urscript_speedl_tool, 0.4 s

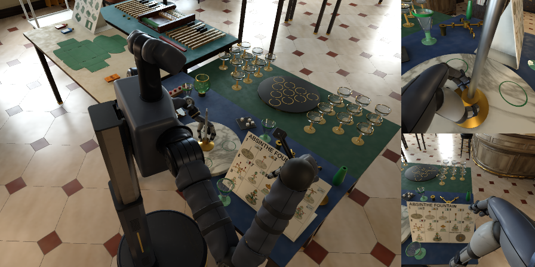R 269 672 542, -22 87 45, 90 0 43, 96, tips 15 -12 123, 21 106 124, 4 106 125, -13 107 122, -28 104 102. L 47 1128 1107, -2 74 -67, -100 -1 3, 31, tips 16 -23 125, 24 -68 126, 6 -69 125, -10 -43 56, -22 -42 51. Base. Camera 1193, 1 70 72, 100 -2 0

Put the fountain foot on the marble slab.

speedl(in_tool([0.000, 0.000, 0.000, 0.00, 0.00, 0.00]), a=5) # right
rq_move(0) # right
set_thumb([0.000, 0.000, 0.000]) # right
set_index([0.000, 0.000, 0.000]) # right
set_middle([0.000, 0.000, 0.000]) # right
set_ring([0.000, 0.000, 0.000]) # right
set_little([0.000, 0.000, 0.000]) # right
speedl(in_tool([-0.003, -0.002, -0.015, 0.00, 0.00, 0.00]), a=5) # left
rq_move(132) # left
set_thumb([0.000, 0.016, 0.000]) # left
set_index([0.000, -0.023, 0.000]) # left
set_middle([0.000, -0.021, 0.000]) # left
set_ring([0.000, 0.003, 0.008]) # left
set_little([-0.001, 0.003, 0.007]) # left
set_base([0.000, 0.000, 0.000])
